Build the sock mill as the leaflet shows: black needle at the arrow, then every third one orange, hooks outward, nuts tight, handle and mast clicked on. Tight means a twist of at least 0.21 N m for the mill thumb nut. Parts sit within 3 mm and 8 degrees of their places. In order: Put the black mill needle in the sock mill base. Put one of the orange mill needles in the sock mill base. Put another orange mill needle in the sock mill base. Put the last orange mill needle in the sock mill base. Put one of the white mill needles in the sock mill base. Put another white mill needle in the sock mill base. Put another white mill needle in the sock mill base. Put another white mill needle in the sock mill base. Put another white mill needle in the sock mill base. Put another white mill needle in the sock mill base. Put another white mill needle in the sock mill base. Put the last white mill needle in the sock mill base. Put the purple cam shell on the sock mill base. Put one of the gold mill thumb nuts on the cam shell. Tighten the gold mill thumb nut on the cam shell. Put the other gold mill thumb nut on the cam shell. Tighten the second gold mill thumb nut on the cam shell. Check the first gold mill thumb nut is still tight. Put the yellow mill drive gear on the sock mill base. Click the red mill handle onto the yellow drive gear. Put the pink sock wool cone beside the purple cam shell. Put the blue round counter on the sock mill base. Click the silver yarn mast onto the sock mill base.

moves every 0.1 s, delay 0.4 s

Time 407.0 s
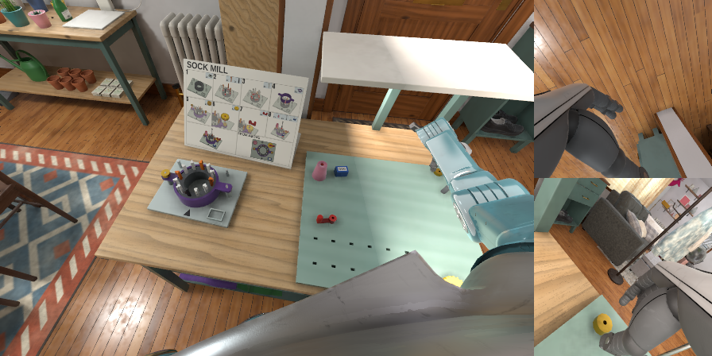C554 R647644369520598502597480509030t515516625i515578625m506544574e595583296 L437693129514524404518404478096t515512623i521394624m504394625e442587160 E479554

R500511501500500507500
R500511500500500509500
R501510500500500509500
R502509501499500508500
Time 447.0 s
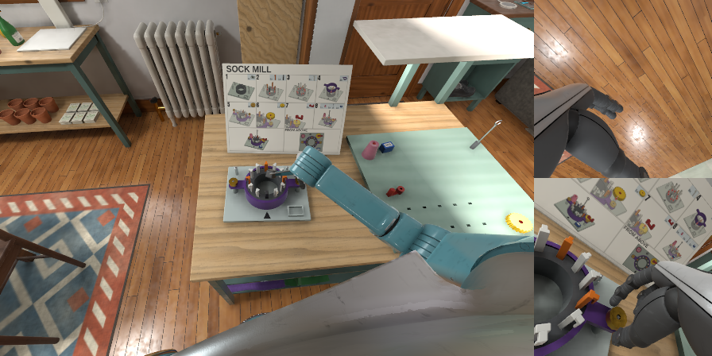C555 R524644351500600500522500598010t500529625i530564625m506545570e576605280 L439697124516524404518404479096t515512623i521394624m504394625e444591155 E479554

Rt509505499i495494498
Rt510506498i494494497
Rt511506498i493495497
Rt511507498i493494497
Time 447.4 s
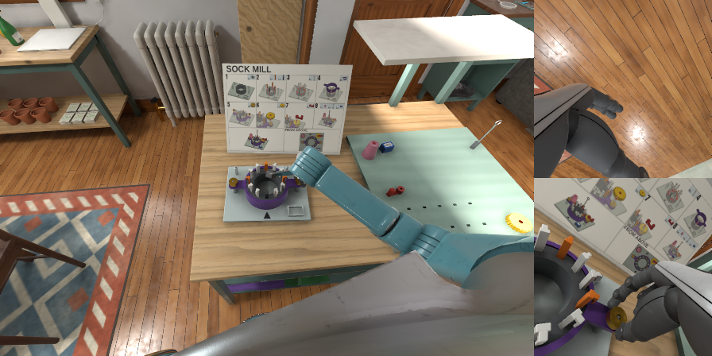C555 R524644351500600500522500598003t501534625i528559625m506545570e576605280 L439697124516524404518404479096t515512623i521394624m504394625e444591155 E479554

Rt512508497i494493497
Ri495492497
Rt509510497
Rt504500500i497501500
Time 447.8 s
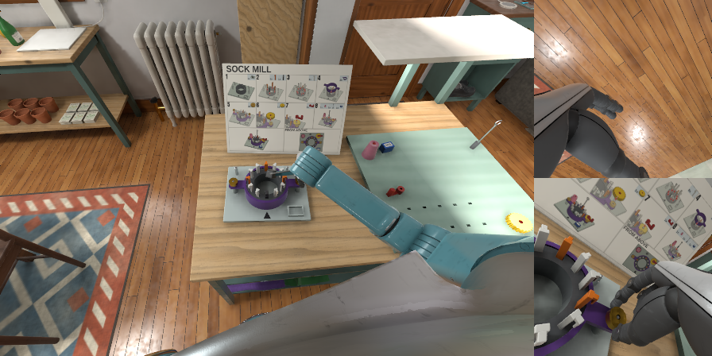C555 R524644351500600501522500598008t506531625i524562626m506545570e576605280 L439697124516524404518404479096t515512623i521394624m504394625e444591155 E479554

Rt503497500i498504500
Rt502496500i499505500
Rt497497500i503503500
Rt490500500i510500500
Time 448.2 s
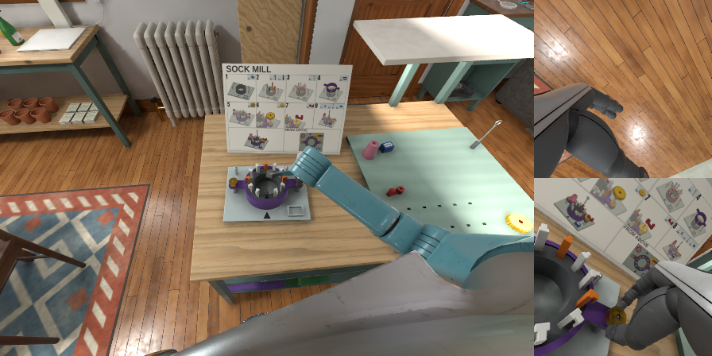C555 R524644351500600500522500598011t514528624i516564625m506545570e576605280 L439697124516524404518404479096t515512623i521394624m504394625e444591155 E479554

Rt484505500i515495500
Rt485508500i514493500
Rt492509499i507492499
Rt501510499i499491499
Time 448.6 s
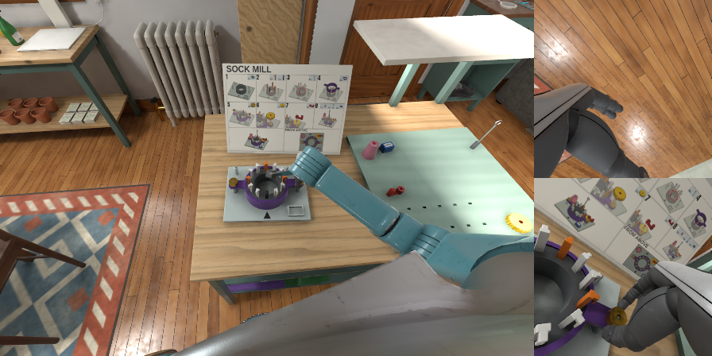C555 R524644351500600500522500598017t516525625i515569625m506545570e576605280 L440697124516524404518404479096t515512623i521394624m504394625e444591155 E479554

Rt507510499i495490498
Rt509507500i495492498
Rt508505500
Rt508505499i495495498
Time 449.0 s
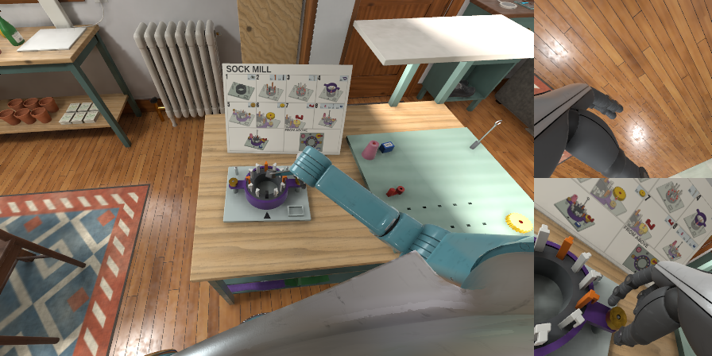C555 R524644351500600500522500598008t499531625i531562625m506545570e576605280 L440697124516524404518404479096t515512623i521394624m504394625e444591155 E479554

Rt509505499i494495498
Rt511505498i493496497
Rt512506498i493495497
Rt512507498i493494498
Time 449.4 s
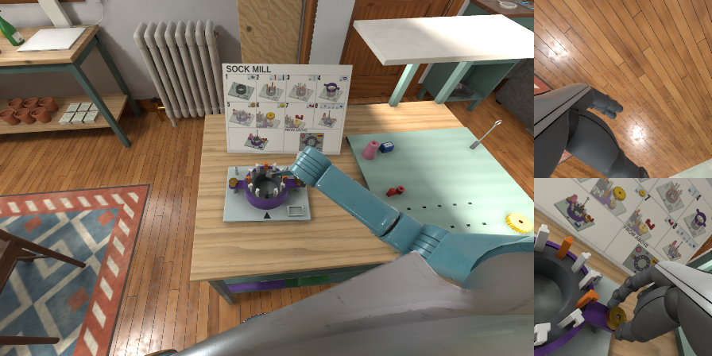C555 R524644351500600500522500598002t502534625i529558625m506545570e576605280 L439697124516524404518404479096t515512623i521394624m504394625e444591155 E479554

Rt511508498i494493498
Rt510509498
Rt506500500i497500500
Rt504498500i498503500
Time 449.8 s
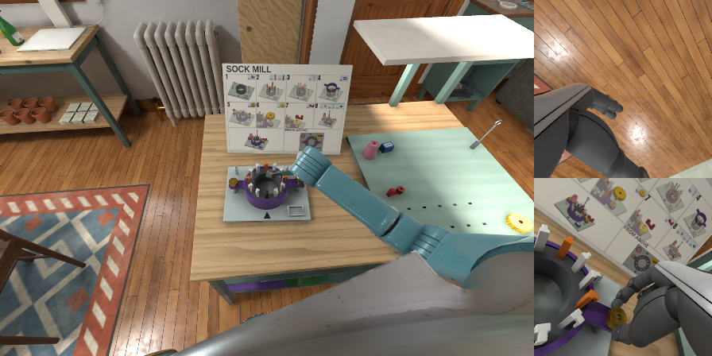C555 R524644351500600500522500598008t506531624i523563625m506545570e576605280 L440697124516524404518404479096t515512623i521394624m504394625e444591155 E479554

Rt503496499i499505500
Rt499497499i501504499
Rt492499499i507501499
Rt486503500i513497500
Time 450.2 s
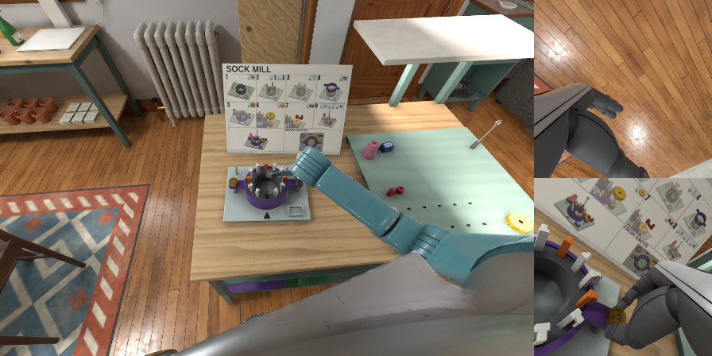C555 R524644351500600500522500598012t515528625i516565625m506545570e576605280 L439697124516524404518404479096t515512623i521394624m504394625e444591155 E479554

Rt484507500i515493500
Rt489508500i510492500
Rt497509500i502492499
Rt505510499i496491498
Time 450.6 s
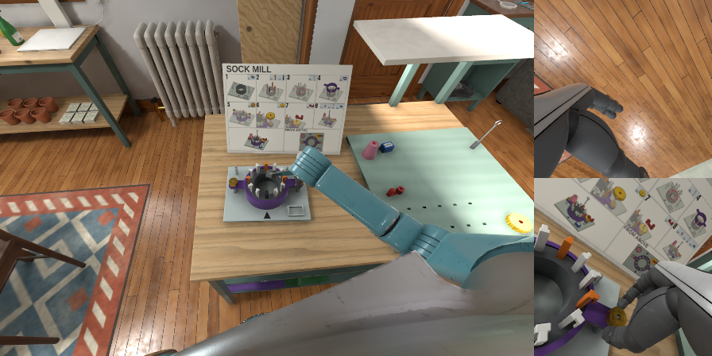C555 R524644351500600500522500598017t515525624i517569625m506545570e576605280 L440697124516524404518404479096t515512623i521394624m504394625e444591155 E479554

Rt508510499i494490498
Rt508506500i495493499
Rt508505500i495494499
R500501500t509505499i495495498
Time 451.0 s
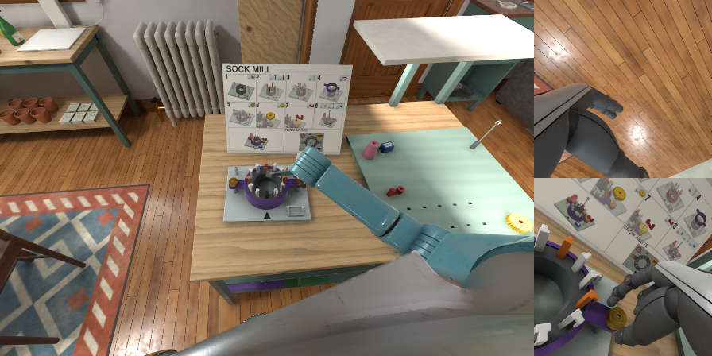C555 R524644351500600500522500598006t499532624i531561625m506545570e576605280 L440697124516524404518404479096t515512623i521394624m504394625e444591155 E479554

R500501500t510505498i494495497
Rt512506498i494495497
Rt512507498i493494497
Rt512508498i494493498
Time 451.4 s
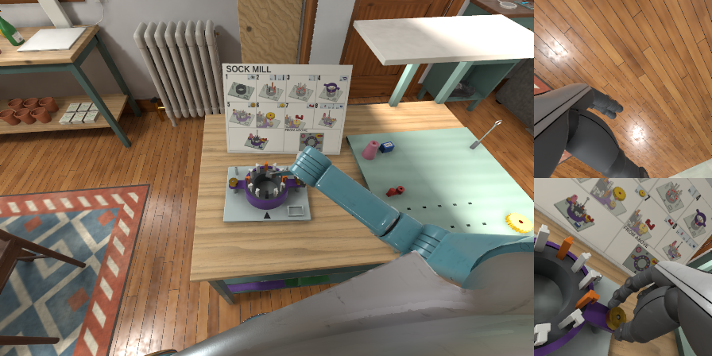C555 R524644351500600501522500598003t502534625i528559626m506545570e576605280 L439697124516524404518404479096t515512623i521394624m504394625e444591155 E479554

Rt511509498i495492498
hold
Rt505500499i498501499
Rt503497499i498504499
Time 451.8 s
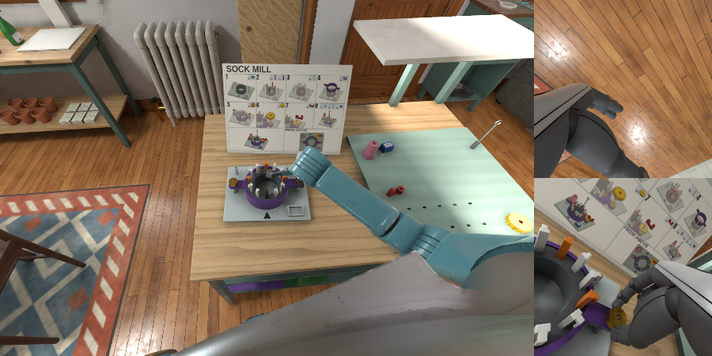C555 R524644351500600501522500598010t507529624i522563625m506545570e576605280 L440697124516524404518404479096t515512623i521394624m504394625e444591155 E479554

Ri499504499
Rt495498500i504503500
Rt488501500i511499500
Rt483505500i515495500
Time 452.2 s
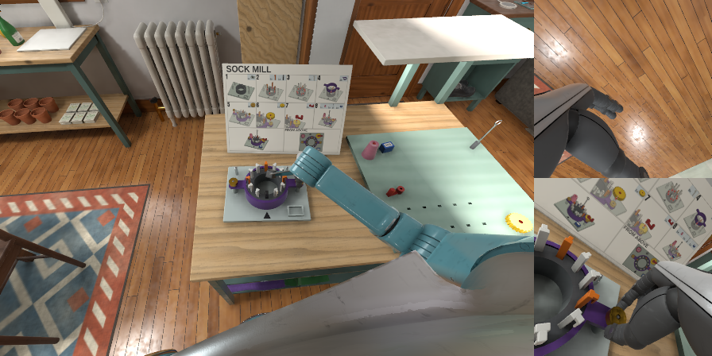C555 R524644351500600501522500598012t515527625i516565626m506545570e576605280 L439697124516524404518404479096t515512623i521394624m504394625e444591155 E479554

Rt486508500i513493500
Rt494509500i506492500
Rt503510500i499491499
Rt508511499i494489498
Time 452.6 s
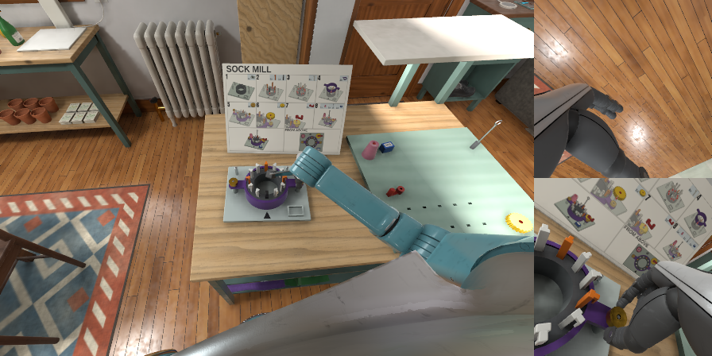C555 R524644351500600500522500598017t512525624i519569625m506545570e576605280 L440697124516524404518404479096t515512623i521394624m504394625e444591155 E479554

Rt509507500i494492498
Ri495494498
Rt509505499i495494498
Rt510505498i494495497
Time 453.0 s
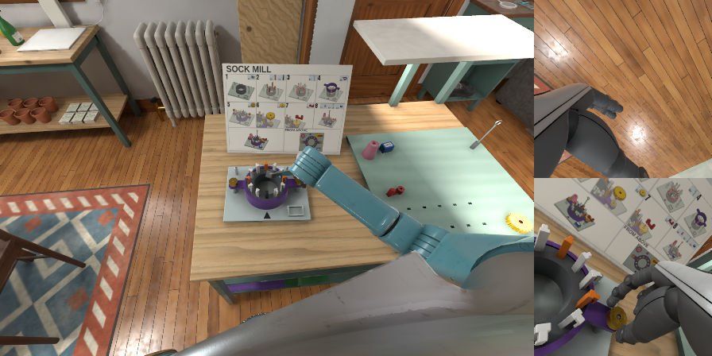C555 R524644351500600500522500598004t500534624i531560625m506545570e576605280 L439697124516524404518404479096t515512623i521394624m504394625e444591155 E479554

Rt512505498i494495497
Rt512506498i493494497
Rt512508498i493493498
Rt512509498i494492498
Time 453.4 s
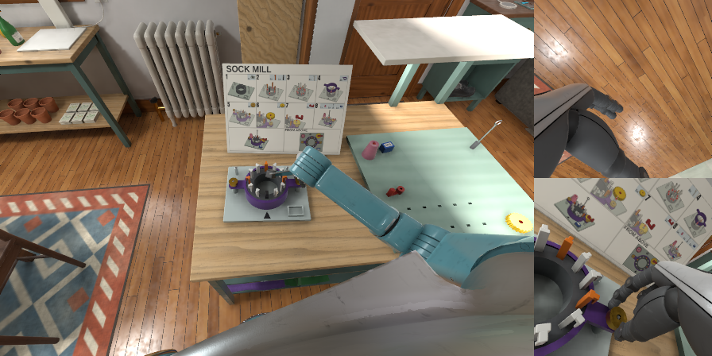C555 R524644351500600500522500598004t502533625i528560625m506545570e576605280 L440697124516524404518404479096t515512623i521394624m504394625e444591155 E479554

hold
Rt506501499i498500499
Rt504498499i499503499
Rt503497499i499504499
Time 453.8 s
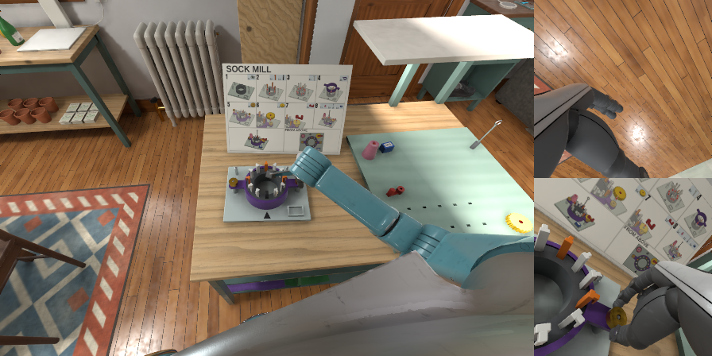C555 R524644351500600500522500598011t509528625i520564625m506545570e576605280 L439697124516524404518404479096t515512623i521394624m504394625e444591155 E479554

Rt499498500i502503500
Rt491500500i508500500
Rt485504500i514496500
Rt484508500i515493500
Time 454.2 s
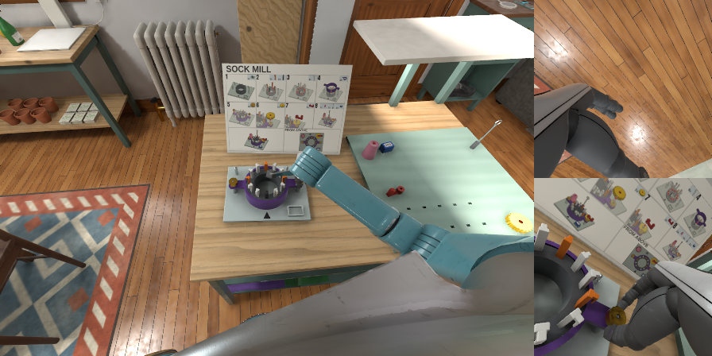C555 R524644351500600500522500598015t515526625i515566625m506545570e576605280 L439697124516524404518404479096t515512623i521394624m504394625e444591155 E479554

Rt490509500i508492500
Rt499510499i501491499
Rt506510499i495490498
Rt508510499i494490498
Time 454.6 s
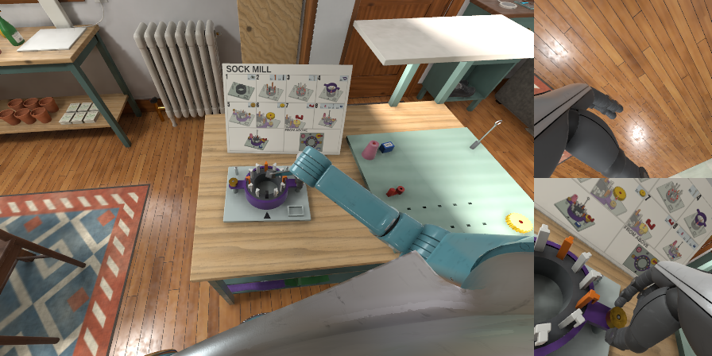C555 R524644351500600500522500598016t509525624i523568625m506545570e576605280 L439697124516524404518404479096t515512623i521394624m504394625e444591155 E479554

Rt509506500i495494498
Ri495494498
Rt510505499i494495497
Rt511506498i494495497
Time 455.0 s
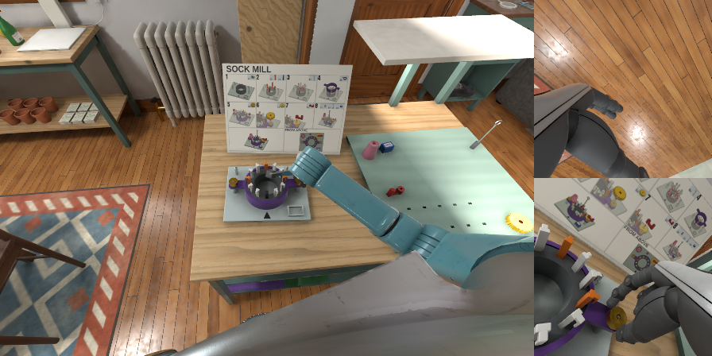C555 R524644351500600500522500598003t500534624i530559625m506545570e576605280 L439697124516524404518404479096t515512623i521394624m504394625e444591155 E479554

Rt512506498i493494497
Rt512507498i493493498
Rt511508498i493493498
Rt509510497
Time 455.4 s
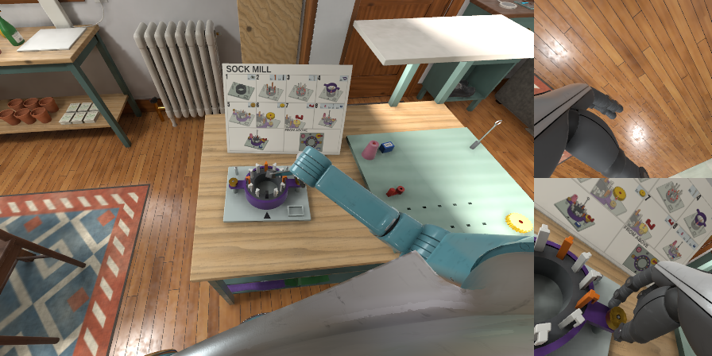C555 R524644351500600500522500598005t503532625i527561625m506545570e576605280 L439697124516524404518404479096t515512623i521394624m504394625e444591155 E479554

Rt508510497
Rt503499500i498502500
Rt503496500i499505500
Rt500496500
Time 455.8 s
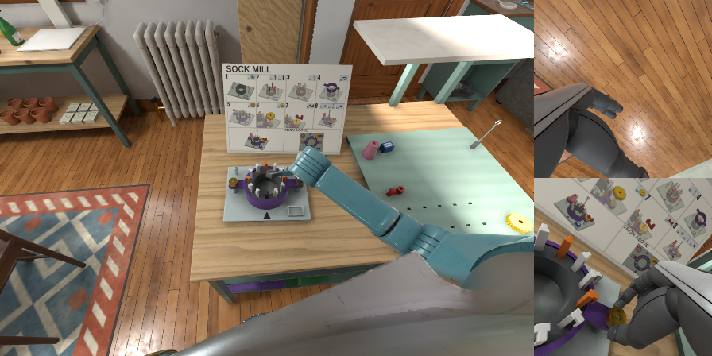C555 R524644351500600500522500598011t512528625i518564626m506545570e576605280 L439697124516524404518404479096t515512623i521394624m504394625e444591155 E479554

Rt494498499i505502499
Rt487502500i512498500
Rt484507500i516494500
Rt488509500i512492500
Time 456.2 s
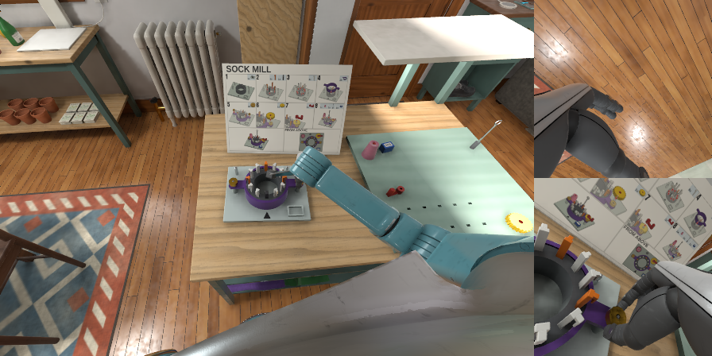C555 R524644351500600500522500598014t516527625i515566625m506545570e576605280 L439697124516524404518404479096t515512623i521394624m504394625e444591155 E479554

Rt495509499i504492499
Rt504510499i497491498
Rt507510499i494490498
Rt508506500i495493499
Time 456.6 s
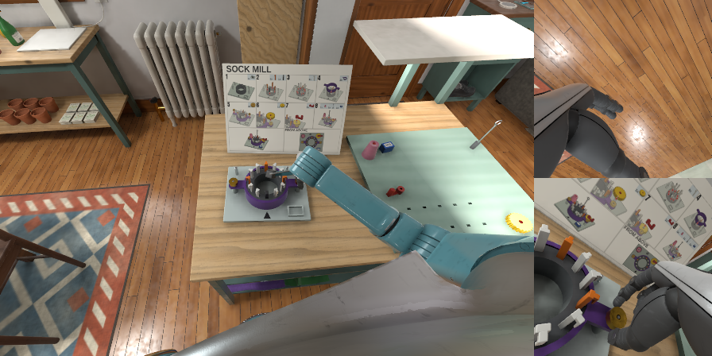C555 R524644351500600500522500598014t505526625i526567625m506545570e576605280 L439697124516524404518404479096t515512623i521394624m504394625e444591155 E479554

Rt508505500i495495499
Rt509505499i495495498
Rt510505498i494495497
Rt511506498i494495497
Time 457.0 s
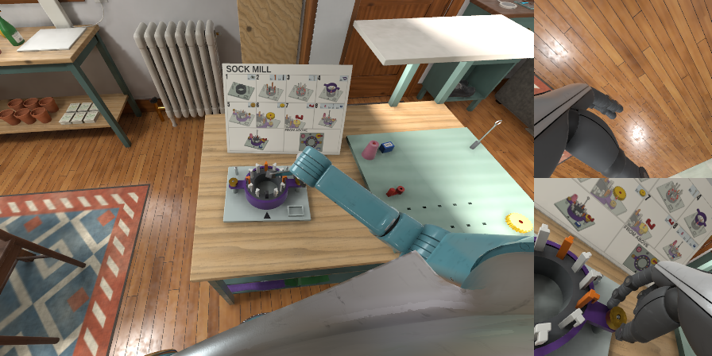C555 R524644351500600500522500598002t501535624i529558625m506545570e576605280 L439697124516524404518404479096t515512623i521394624m504394625e444591155 E479554

Rt512506498i494495497
Rt512508498i494494498
Rt511509498i495493498
Rt509510497i496492498
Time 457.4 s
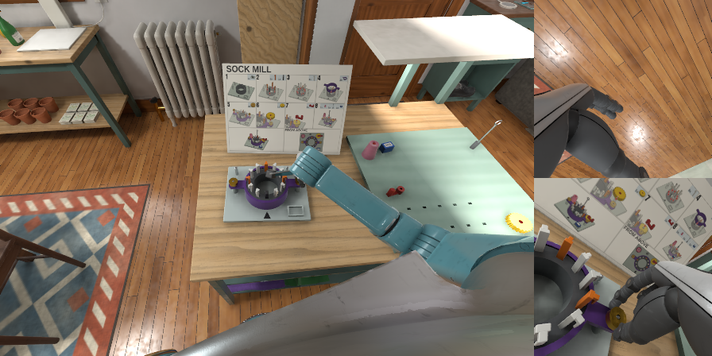C555 R524644351500600501522500598006t504532624i526560625m506545570e576605280 L440697124516524404518404479096t515512623i521394624m504394625e444591155 E479554

Rt505500500i497501500
Rt503497500i498504500
Rt502496500i499505500
Rt497497499i503503499
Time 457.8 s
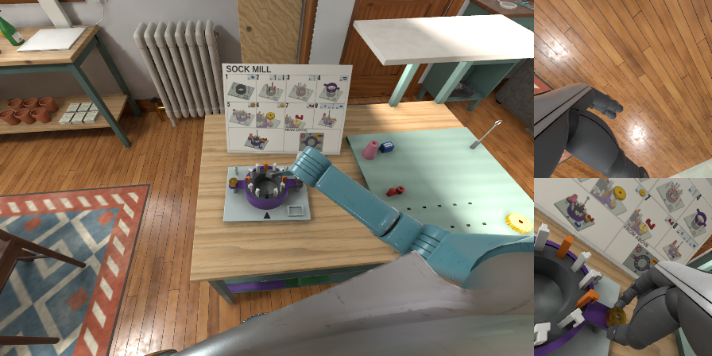C555 R524644351500600500522500598011t512529625i518564625m506545570e576605280 L439697124516524404518404479096t515512623i521394624m504394625e444591155 E479554

Rt490500499i510500499
Rt484505500i515495500
Rt484508500i514493500
Rt492509500i507492500
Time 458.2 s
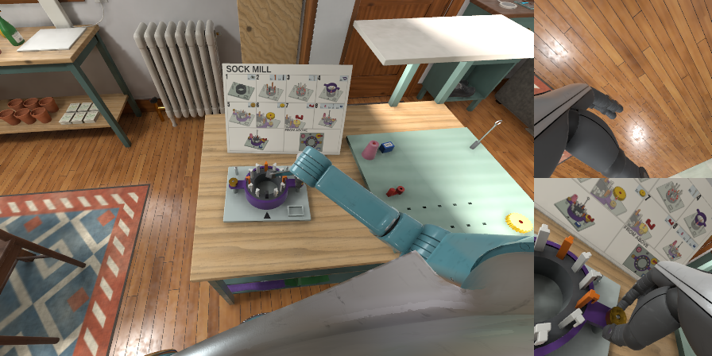C555 R524644351500600500522500598015t517526625i515568625m506545570e576605280 L439697124516524404518404479096t515512623i521394624m504394625e444591155 E479554

Rt501510499i499491499
Rt507510499i494490498
Rt509507500
hold
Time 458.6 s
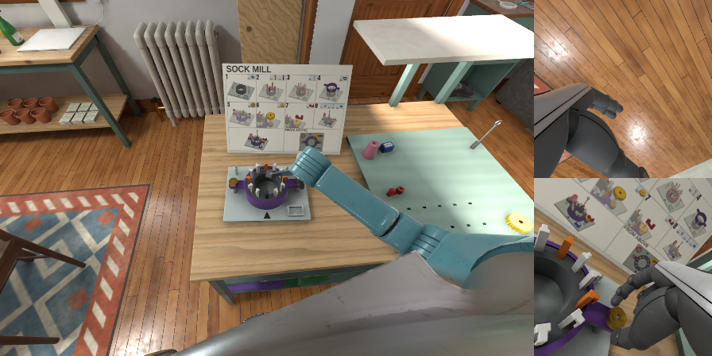C555 R524644351500600500522500598012t502528625i529565625m506545570e576605280 L439697124516524404518404479096t515512623i521394624m504394625e444591155 E479554

Rt509505499i496494498
Rt510505499i495495498
Rt511505498i493495497
Rt512506498i493495497
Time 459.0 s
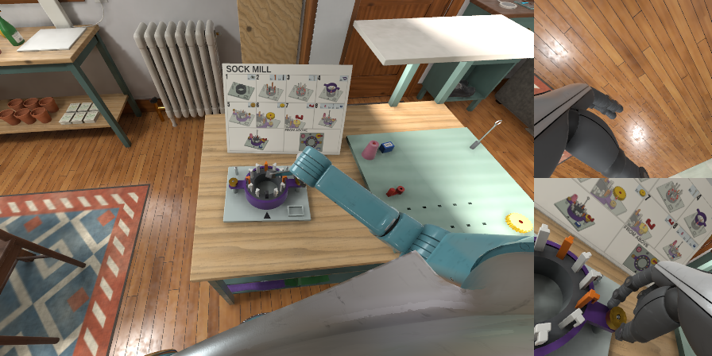C555 R524644351500600500522500598002t501534624i529559625m506545570e576605280 L439697124516524404518404479096t515512623i521394624m504394625e444591155 E479554

Rt512507498i493494498
Rt512508498i494493498
hold
Rt506501500i496500500
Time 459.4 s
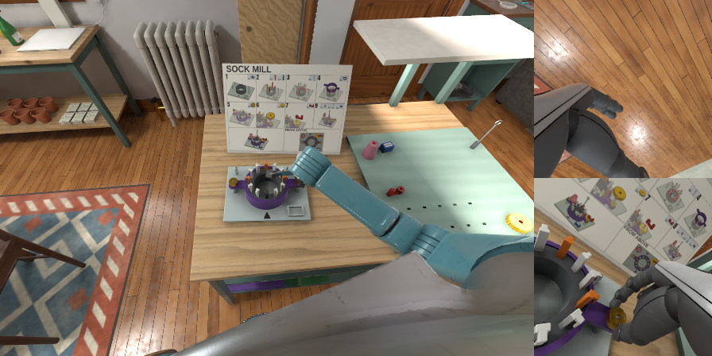C555 R524644351500600500522500598006t504532624i525561625m506545570e576605280 L439697124516524404518404479096t515512623i521394624m504394625e444591155 E479554

Rt504499499i498502499
Rt503497499i499504499
Rt500497499i501504499
Rt492499500i507502500
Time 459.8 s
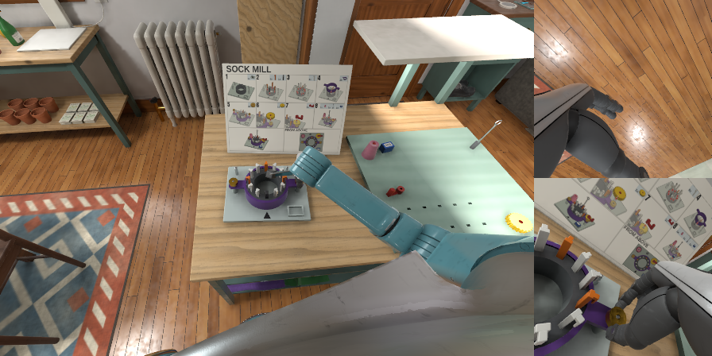C555 R524644351500600500522500598012t513528625i517565626m506545570e576605280 L439697124516524404518404479096t515512623i521394624m504394625e444591155 E479554

Rt486503500i513497500
Rt483507500i515493500
Rt489508500i510492500
Rt497509500i502492500
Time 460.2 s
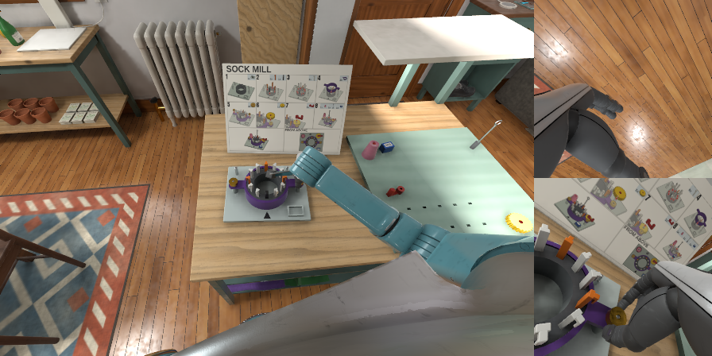C555 R524644351500600500522500598016t517525624i515568625m506545570e576605280 L439697124516524404518404479096t515512623i521394624m504394625e444591155 E479554

Rt505510500i496490499
Rt508510499i494490498
Rt508506500i495493498
R500501500t508506499i495494498
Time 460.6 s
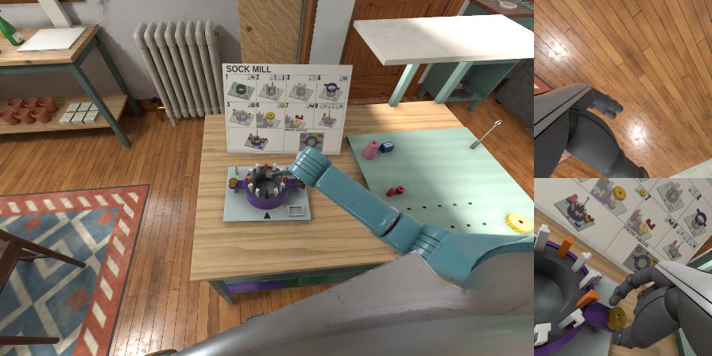C555 R524644351500600500522500598009t500530624i531563625m506545570e576605280 L440697124516524404518404479096t515512623i521394624m504394625e444591155 E479554

Rt510505499i495495498
Rt511505498i494495497
Rt512506498i494495497
Rt512507498i493494497
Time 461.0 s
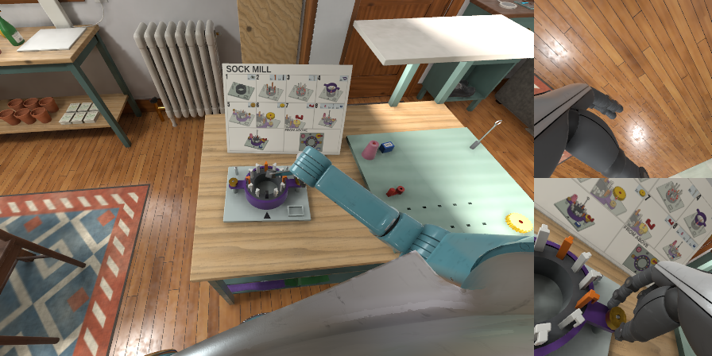C555 R524644351500600500522500598003t501534625i528559625m506545570e576605280 L439697124516524404518404479096t515512623i521394624m504394625e444591155 E479554

Rt512508498i493493498
Rt511509498
Rt510510497
Rt505500499i498501499
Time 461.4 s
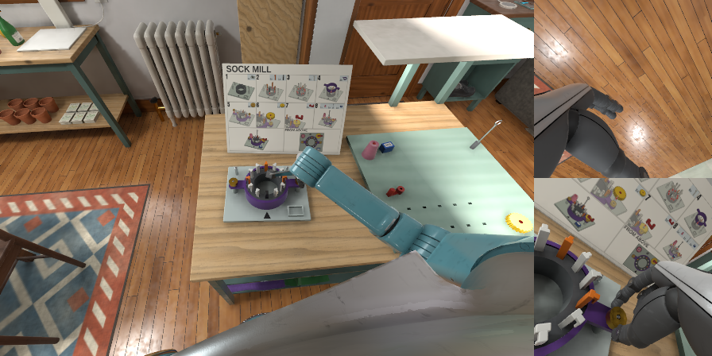C555 R524644351500600500522500598009t506530624i523563625m506545570e576605280 L439697124516524404518404479096t515512623i521394624m504394625e444591155 E479554

Rt504497499i499504499
Rt502497500
Rt496498500i504502500
Rt488501500i510499500
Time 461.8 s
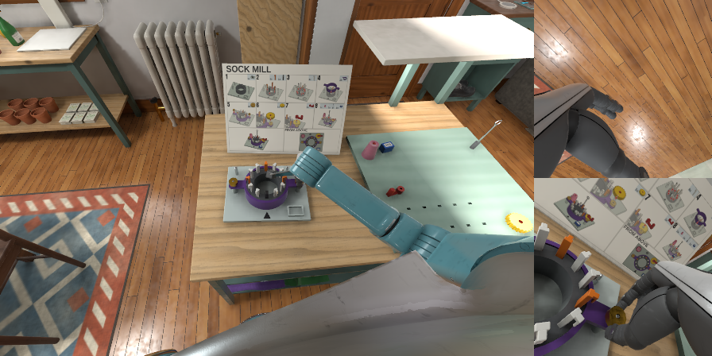C555 R524644351500600500522500598012t514528625i516565626m506545570e576605280 L439697124516524404518404479096t515512623i521394624m504394625e444591155 E479554

Rt484506500i515495500
Rt486508500i513493500
Rt494509500i506492500
Rt502510500i498491499
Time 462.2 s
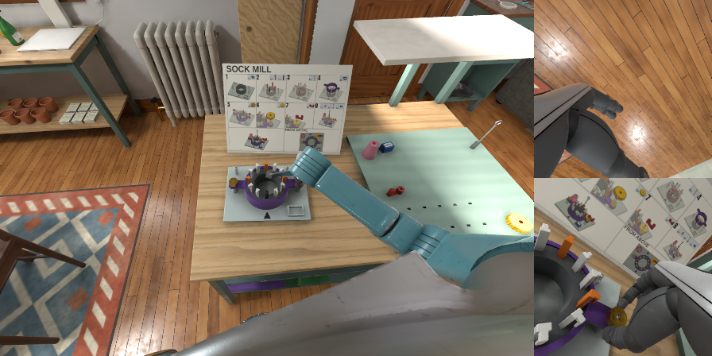C555 R524644351500600500522500598017t514524624i517569625m506545570e576605280 L440697124516524404518404479096t515512623i521394624m504394625e444591155 E479554

Rt507511499i494489498
Rt509507499i495492498
Ri495493498
Rt510506499i495494497
